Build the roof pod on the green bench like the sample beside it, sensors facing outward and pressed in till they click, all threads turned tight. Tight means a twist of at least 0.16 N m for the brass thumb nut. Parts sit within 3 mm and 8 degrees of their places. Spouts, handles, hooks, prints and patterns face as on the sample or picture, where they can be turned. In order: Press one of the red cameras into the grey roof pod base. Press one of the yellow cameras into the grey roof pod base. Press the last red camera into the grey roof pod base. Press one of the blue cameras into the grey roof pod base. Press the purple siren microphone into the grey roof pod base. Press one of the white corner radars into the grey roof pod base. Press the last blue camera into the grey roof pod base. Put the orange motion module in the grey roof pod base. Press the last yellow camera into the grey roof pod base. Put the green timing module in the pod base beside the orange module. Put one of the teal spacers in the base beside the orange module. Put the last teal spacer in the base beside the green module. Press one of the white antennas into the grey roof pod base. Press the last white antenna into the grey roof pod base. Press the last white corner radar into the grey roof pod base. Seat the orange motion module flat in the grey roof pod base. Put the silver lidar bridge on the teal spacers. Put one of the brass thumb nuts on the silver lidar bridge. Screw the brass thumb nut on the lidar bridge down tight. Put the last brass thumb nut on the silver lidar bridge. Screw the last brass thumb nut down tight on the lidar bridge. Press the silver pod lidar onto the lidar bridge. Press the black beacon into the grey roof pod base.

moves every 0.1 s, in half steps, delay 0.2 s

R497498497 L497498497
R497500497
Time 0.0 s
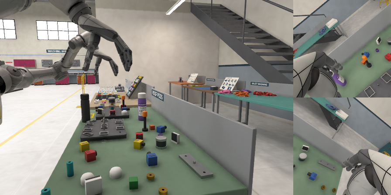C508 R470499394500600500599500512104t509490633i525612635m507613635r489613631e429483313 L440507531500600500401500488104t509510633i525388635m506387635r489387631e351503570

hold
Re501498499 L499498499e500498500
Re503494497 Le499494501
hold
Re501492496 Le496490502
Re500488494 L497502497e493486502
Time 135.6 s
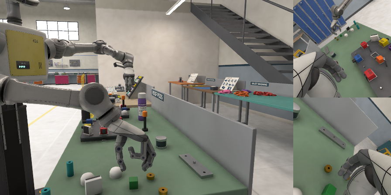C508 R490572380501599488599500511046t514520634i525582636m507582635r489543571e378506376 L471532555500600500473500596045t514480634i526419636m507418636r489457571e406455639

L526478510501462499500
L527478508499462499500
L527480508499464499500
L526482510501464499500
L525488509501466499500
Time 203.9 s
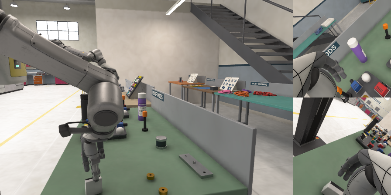C508 R462574373500600500453499588040t514522634i526578635m506578635r489544572e412472329 L434524598500600500400500505045t514480634i526419636m507418636r489457571e324456619

R496518499t500503500i500496500m500495500e506508505
R497506500t500503500i500496500m500495500 L497498500
Rt501503500i500496500m500495500
Rt501504500i500496500m500495500
Ri500496500m500495500
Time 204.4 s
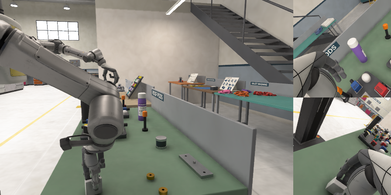C508 R461579373500600500453500588028t515527634i526572635m506570635r489544572e413475330 L434524598500600500400500505045t514480634i526419636m507418636r489457571e324455619

Rt501503500i500496500m500495500
Rt501503500i500496500m500495500
Rt501504500i500495500m500495500
Ri500495500m500495500
Rt500499500i500495500m501500500
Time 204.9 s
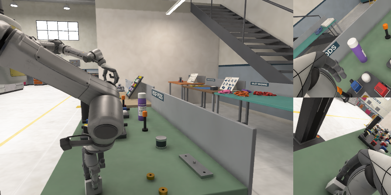C508 R462579373500600500453500588017t515532634i526566635m506563636r489544572e413475330 L434524598500600500400500505045t514480634i526419636m507418636r489457571e324455619

Ri500495500
Rt500505499i500499499m500497498
Rt501514497i499497498m499493497r500500497
Rt502521494i498494497m499490496
Rt502521494i498491497m499490496r500500497
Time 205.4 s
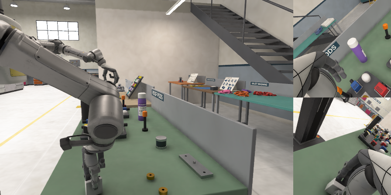C508 R462579373500600500453500588014t516532634i526562635m507562635r489544571e413475330 L434524598500600500400500505045t514480634i526419636m507418636r489457571e324455619

Rt502520494r500500497
Rt502519494r500500497
R500496500t502522492i498490496m500488494r500500497
R499486504t502524492i498489496m500487494r500501497
R498474511t502524492m499487494r500501497
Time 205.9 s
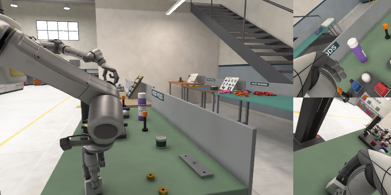C508 R462579373500600500453500588012t516534634i525562635m507561635r489544566e413475330 L434524598500600500400500505045t514480634i526419636m507418636r489457571e324455619

R497466540500498500500t502524491r500501497
R495464568500494500500t502524491r500501497
R495468592500492500500t502524491
R493472604500492500500t502524491i498488495r500501499
R492474608500490500500t502524491r500501499e534512525
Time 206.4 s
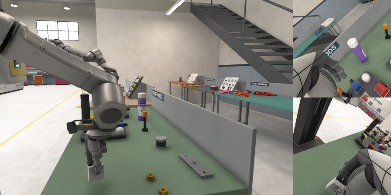C508 R461571386500600500450500587012t516534634i525562635m506561636r489545561e415473331 L434524598500600500400500505045t514480634i526419636m507418636r489457571e324456619

R491476610501490499500t501524491e541514532
R491476610501492499500t501524491e545518537
R488474607501492501500t501524491e543524539
R486474608501492501500t501524491i498489496e545524543
R483476609501490499500t501524491e547522547
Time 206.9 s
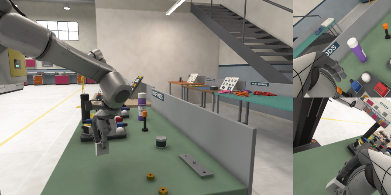C508 R459565416500600500443500582012t516534634i525562635m506561636r489546560e425476339 L434524598500600500400500505045t514480634i526419636m507418636r489457571e324456619

R482476607501490499500t501524491e548522554
R479476605503492500500t501524491m499487493e547524558
R477476603501492501500t501524491
R475474603500490500500t501524491
R471474605501490499500t501524491
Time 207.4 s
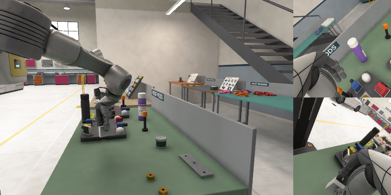C508 R455560442500600500437500578012t516534634i526562635m506561635r489546560e434481350 L434524598500600500400499505045t514480634i526419636m507418636r489457571e324456619

R469474604501492499500t501524492
R465476603503492500500t501524492e543512581
R463476601503490500500t500524491
R462476600501490499500t500524491
R457478599500492500500t500524491
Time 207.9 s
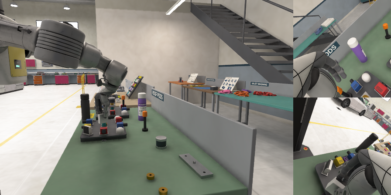C508 R447554470500600500430500572012t516534634i526562635m506561635r489546560e446486369 L434524598500600500400500505045t514480634i526419636m507418636r489457571e324456619

R455486599501492501500t500524492
R453496598503490500500t500524492
R450506595503490500500t500524491
R450514595501492499500t500524491e506520602
R449520594501492499500t500524491e499522603
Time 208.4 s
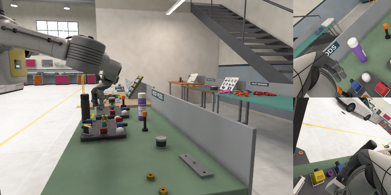C508 R434551501500600500423500564012t516534634i526562635m506561635r489546560e454491400 L434524598500600500400499505045t514480634i526419636m507418636r489457571e324456619

R447522592503492500500t500524492e493520604
R446522591503492500500t499524492e486522603
R447524589503492500500t499524491
R452534578503492500500t499524491
R460540563501494499500t499524491
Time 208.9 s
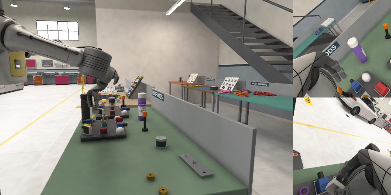C508 R420557526500600499419500558012t516534634i526562635m506561635r489546560e452497428 L434524598500600500400500505045t514480634i526419636m507418636r489457571e324456619

R474536541501496499500t499524491
R487526521t499524492
R496514504t499524492
R499504499503500500500t499524491
Rt499524491
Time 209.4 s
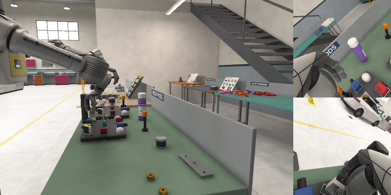C508 R413566537500600499417500555012t516534634i526562635m506561635r489546560e447501440 L434524598500600500400500505045t514480634i526419636m507418636r489457571e324456619

Rt499524491
Rt498524491
Rt498524491
R498498496t498524492
R500496494t498524492
Rt498524491
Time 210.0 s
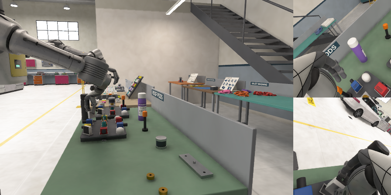C508 R413566537500600500417500555012t516534634i526562635m506561635r489546560e446502440 L434524598500600500400500505045t514480634i526419636m507418636r489457571e324456619

Rt498524491
Rt498524491
Rt498524491
R497506497500498500500t498524491
R494518497500492503500t497524491
R494522497502492504500t497524492
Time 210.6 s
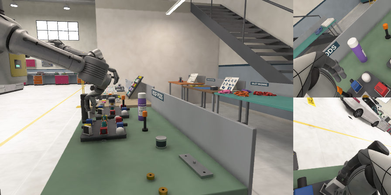C508 R414566537500600500416500555012t516534634i526562635m506561635r489546560e446502440 L434524598500600500400500505045t514480634i526419636m507418636r489457571e324456619

R497518497501496501500t497524492
R500514497t497524491
R500512497t497524491
R497508497t497524491
Rt497524491
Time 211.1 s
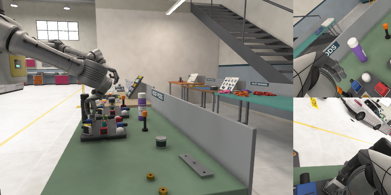C508 R413572537498600501414498551012t516533634i526562635m506561635r489546560e445506440 L434524598500600500400500505045t514480634i526419636m507418636r489457571e324456619

Rt497524491
Rt497524492m500487494
Rt496524492
R500500497t499535485i497483493m499482491
R500502497t500539481i496481491m499480488
R498506496t500541480i496480491m497479489
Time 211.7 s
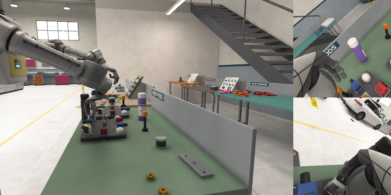C508 R413572537498600501414498551012t516533634i526562635m507561635r489546560e444506441 L434524598500600500400500505045t514480634i526419636m507418636r489457571e324456619

R498512496t500541480m496480489
R498518496t500541480m498479488
R498524496t500541480i494480491m497479489
R498528496t505542480
R498534496t505542480m497479489
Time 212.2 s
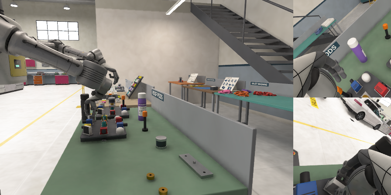C508 R413573537499600501414498552011t516534634i528561635m508560635r489546560e444506441 L434524598500600500400500505045t514480634i526419636m507418636r489457571e324456619

R498536496t505542480
Rt505542480
Rt505542480
Rt505542480
Rt505542480
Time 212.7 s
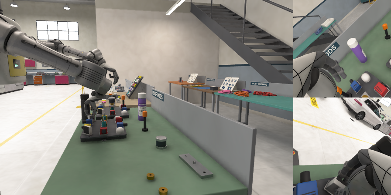C508 R413573537499600502414498551011t516534634i525561635m507560634r489546560e444507441 L434524598500600500400500505045t514480634i526419636m507418636r489457571e324456619

R500528494t505542480
R500518494t505542480
R498508496t505542480e501498501
R498498496t505542480
R498494496t505542480
Rt505542480
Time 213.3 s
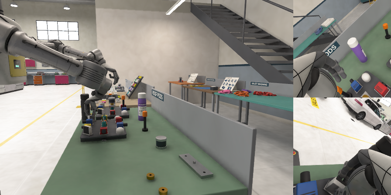C508 R413573537499600501414499551011t516534634i525561635m507560635r489546560e444506441 L434524598500600500400500505045t514480634i526419636m507418636r489457571e324456619

Rt505542480m498478488
Rt505541480
Rt505541480
Rt502522493i498489496m499488495
R499498499t500501500i500500501m500499500
Rt500499500i500501500m500501500
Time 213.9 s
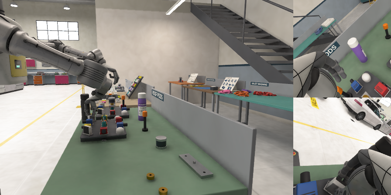C508 R413572537498600501414498551011t516534634i525561635m507561636r489546560e445505441 L434524598500600500400500505045t514480634i526419636m507418636r489457571e324456619

R500500497
Rt500501499i500501499m500501499
Rt500500499
Rt499496500i500505500m500505500r500500501
Rt499494500i500510500m500511500r500498505e502490507
R497498497t499496500i500508500r500497507e512462513
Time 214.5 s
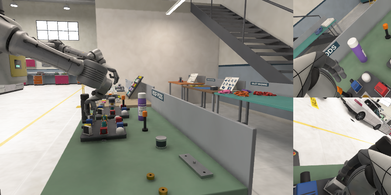C508 R413573537498600501414498551017t515531634i526564635m507564635r489546560e445505441 L434524598500600500400500505045t514480634i526419636m507418636r489457571e324456619

Rt500500501i500504500m500505500r500497507e518438524
Rt500502500r500499506e517432526
Rm500499500e513432528
Re506456524
Rt500501500r500500501
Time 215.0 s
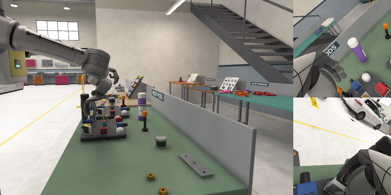C508 R413573537499600501414498551029t515528634i526572635m507573636r489543570e449490446 L434524598500600500400500505045t514480634i526419636m507418636r489457571e324456619

hold
hold
R500486497500502500500t499496500i500504500m500503500
R501470496500506500500t499493500i500507500m500507500
R504452493501514501500
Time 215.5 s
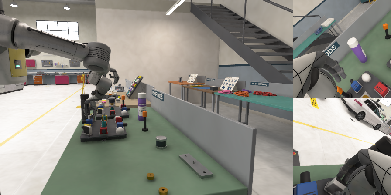C508 R413572537498600501415498552029t515528634i526573635m507573636r489543571e449487446 L434524598500600500400500505045t514480634i526419636m507418636r489457571e324456619

R507444490503524503500
R509458487504532501500e519456466
R511480485504536501500e515462471
R511492485504536501500
R511494485504536501500
